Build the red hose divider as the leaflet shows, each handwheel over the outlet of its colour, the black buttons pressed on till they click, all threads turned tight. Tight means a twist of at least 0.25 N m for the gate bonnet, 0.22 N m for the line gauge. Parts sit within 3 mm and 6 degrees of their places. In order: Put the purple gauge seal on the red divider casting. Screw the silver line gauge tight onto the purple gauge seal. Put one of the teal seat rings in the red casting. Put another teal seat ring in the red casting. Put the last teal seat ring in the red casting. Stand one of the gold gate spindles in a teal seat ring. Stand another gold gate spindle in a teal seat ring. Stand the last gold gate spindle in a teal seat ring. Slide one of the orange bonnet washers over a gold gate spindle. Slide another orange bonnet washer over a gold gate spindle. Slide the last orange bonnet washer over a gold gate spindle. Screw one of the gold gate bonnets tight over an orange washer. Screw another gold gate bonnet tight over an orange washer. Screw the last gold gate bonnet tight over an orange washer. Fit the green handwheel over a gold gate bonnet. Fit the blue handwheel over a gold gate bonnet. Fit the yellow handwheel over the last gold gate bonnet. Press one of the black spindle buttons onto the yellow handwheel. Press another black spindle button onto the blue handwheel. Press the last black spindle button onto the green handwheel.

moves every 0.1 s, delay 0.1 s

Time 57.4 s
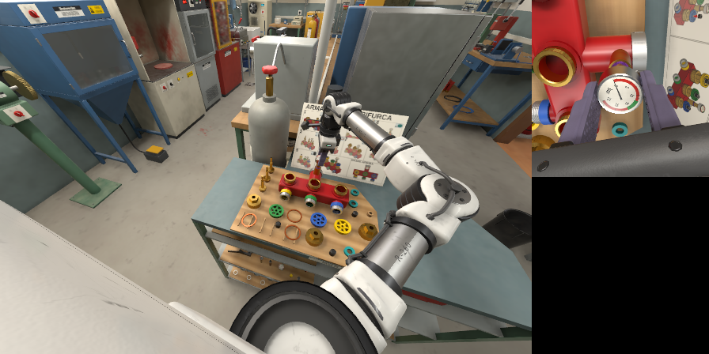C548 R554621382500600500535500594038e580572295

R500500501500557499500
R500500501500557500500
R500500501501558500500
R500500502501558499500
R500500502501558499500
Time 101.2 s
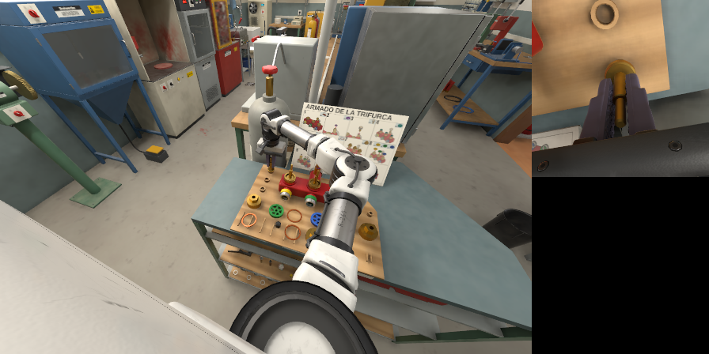C548 R506642398500600500406500533012e552580320

R500501500500500500495
R500501500500500500504
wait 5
R500492500
R502483499
R510472494
R520467487
R531467480
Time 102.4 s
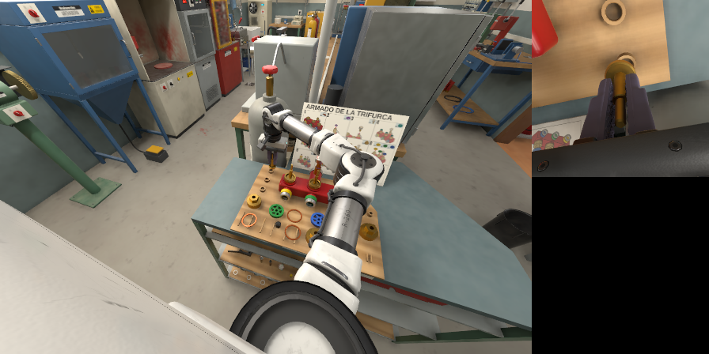C548 R510632395501600500406501533012e557575317

R538470475
R541472473
R542472473e532492470
R542472473e529490469
R542473473
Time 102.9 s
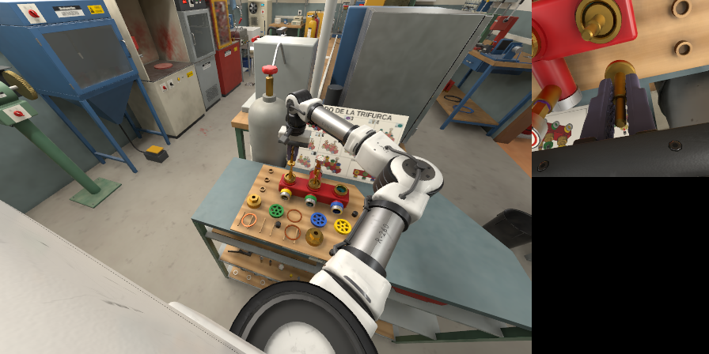C548 R531617381501600501405500533012e574569302

R541472473
R541473473
R539478475499500501500
R537487476
R536504476
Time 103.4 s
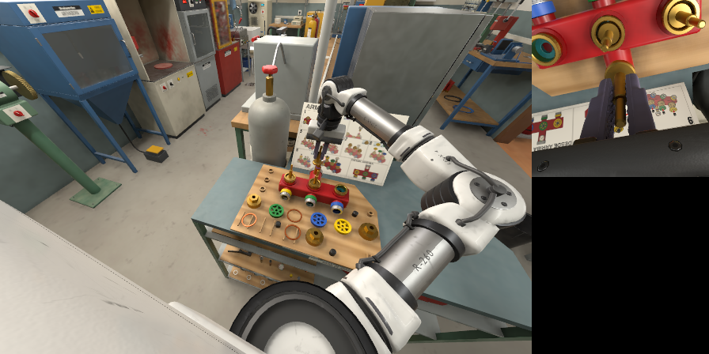C548 R551606368500600500405500533012e585563285

R537520476
R537528476
R535528477
R527522482
R518514488
